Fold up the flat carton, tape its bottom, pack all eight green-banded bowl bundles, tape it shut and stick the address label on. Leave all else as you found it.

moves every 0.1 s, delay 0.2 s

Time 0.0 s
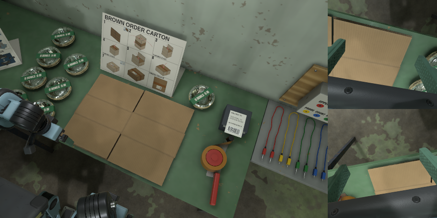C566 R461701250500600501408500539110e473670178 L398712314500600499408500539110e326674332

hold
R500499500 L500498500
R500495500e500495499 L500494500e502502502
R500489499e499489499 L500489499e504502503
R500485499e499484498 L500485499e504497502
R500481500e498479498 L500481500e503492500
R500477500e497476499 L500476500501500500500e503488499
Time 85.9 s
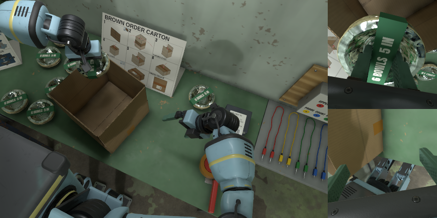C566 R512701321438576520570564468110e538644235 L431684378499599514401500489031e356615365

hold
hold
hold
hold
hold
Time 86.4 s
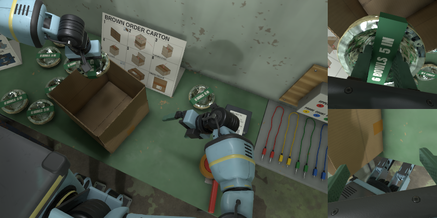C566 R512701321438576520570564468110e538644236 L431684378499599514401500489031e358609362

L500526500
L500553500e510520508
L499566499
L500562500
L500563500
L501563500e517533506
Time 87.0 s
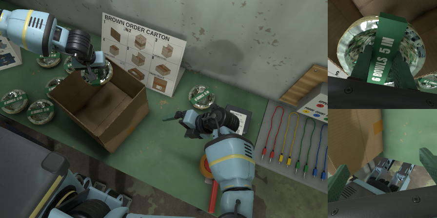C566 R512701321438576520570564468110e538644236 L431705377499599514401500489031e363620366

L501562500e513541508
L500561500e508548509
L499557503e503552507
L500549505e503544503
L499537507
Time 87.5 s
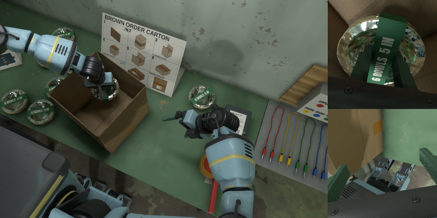C566 R512701321438576520570564468110e538644235 L431739377498599513401500489031e368643370

L499524507
L501509506
L500503502
hold
hold
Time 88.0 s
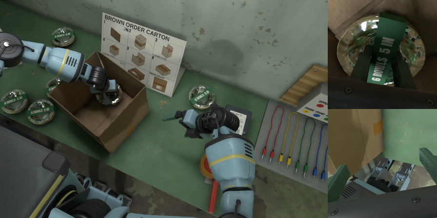C566 R512701321438576520570564469110e538644235 L431753380499599514401500489031e369653370

L500500500500499500517
hold
hold
hold
hold
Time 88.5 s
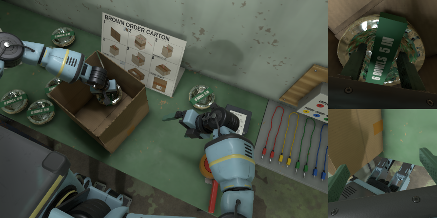C566 R512701321438576520570564468110e538644235 L431753380498599514401500489048e369653370

hold
L500485500
L500459500
L500439501
L499435499
L499435499e487460497
L499435500e488461495
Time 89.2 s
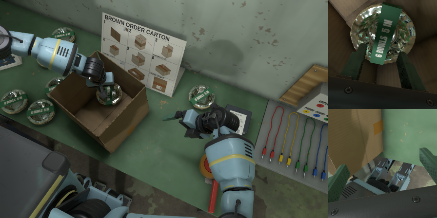C566 R511701321438576520570564469110e538644235 L431731380499599514401501489048e364639371

L500435500e488464494
L499436500e489468493
L493440501498493500500e484471493
L480452504495481498500e475478496
L468471508492469496500e465488501
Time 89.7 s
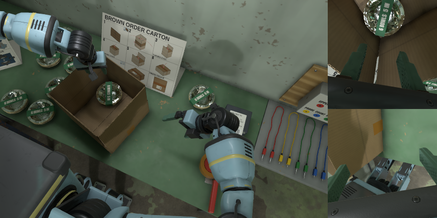C566 R512701321438576520570565469110e538644235 L430696381499599513401501485048e357620368

L459488511490459495500e457495503
L455500512490454495500e453500503
L455502512492453494500e450499499
L455504512495453495500
L455504514497453495500
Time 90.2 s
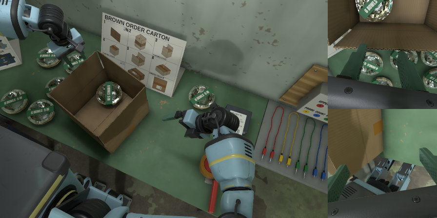C566 R512701321438576520570564468110e538644236 L409689386504600498437501422048e333617368

L454514514498453496500
L455525514498454498500e456518495
L461538513499460500500e466532501
L473552510499472501500e480538506
L482561506499481502500e492537508
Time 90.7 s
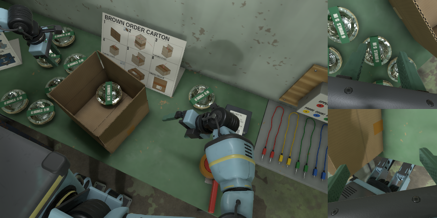C566 R511701321438576520570564469110e538644235 L385700392511599502516500401048e310624365

L486563505500486503500e500533508
L490548503500490502500e502526506
L495525500
hold
L500499500
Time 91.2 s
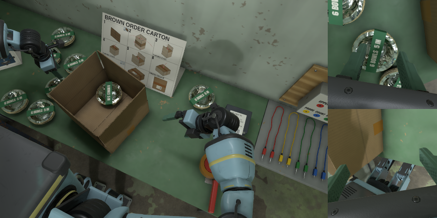C566 R512701321438576519570564468110e538644236 L378726394507600502539499408048e308640369

hold
L494509499499500503504
L485524497497501508500e505513504
L479535495496501511500e507522505
L478538494496501512500
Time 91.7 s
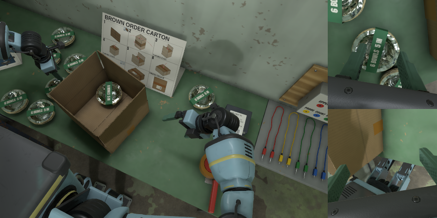C566 R512701321438576520570564468110e538644235 L375730394502600500538500408052e309642369

L483535496497501509500
L490534497497501506500
L495531498
L499529499e505521501
L500522500e502519500
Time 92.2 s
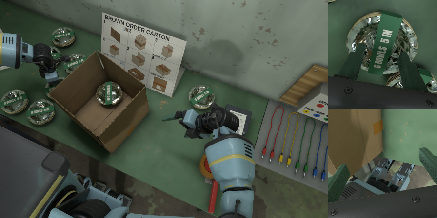C566 R512701321438576520570564468110e538644235 L367749391487599494537499407052e314652372

L500510500e501510500
hold
L500500500
hold
L500500500500500500474
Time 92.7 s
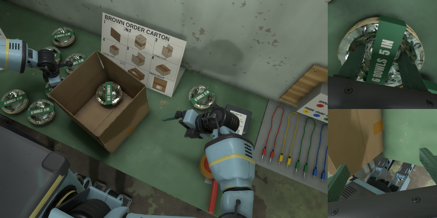C566 R512701321438576520570564469110e538644235 L367755391487599495537500407052e315657372

hold
hold
hold
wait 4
L500486500
L500460500
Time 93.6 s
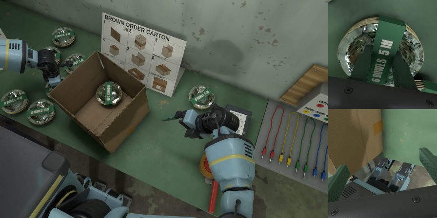C566 R512701321438576520570564468110e538644235 L367755391487599495537500407031e315657372

L500440500
L499436499
L499436499e488471493
L499436500e490471493
L499435500e493473493
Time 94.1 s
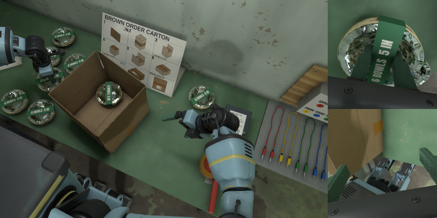C566 R511701321438576520570564468110e538644235 L367727391488599495537500407031e307644369

L499437500e494476493
L504437496500501501500e499475494
L511441490500502501500e506475496
L524451481500504501500
L537466471499506500500
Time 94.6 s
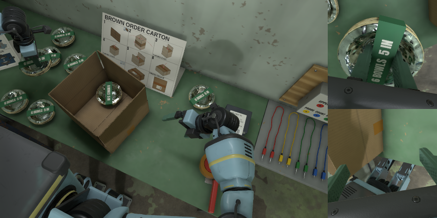C566 R511701321438576520570564468110e538644236 L369693390487599495536500407031e305630365

L545480464499508500500
L548487461500508500500e540482506
L549492460500508500500e545483505
L549497460500508500500e548487504
L550503460500508500500e551492503
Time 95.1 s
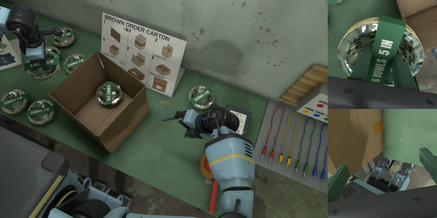C566 R512701321438576520570564469110e538644236 L393681372486599497523500403031e324620368

L549508461500508500500e553495500
L537510470499506499500
L518506485499503499500
L504502497
hold
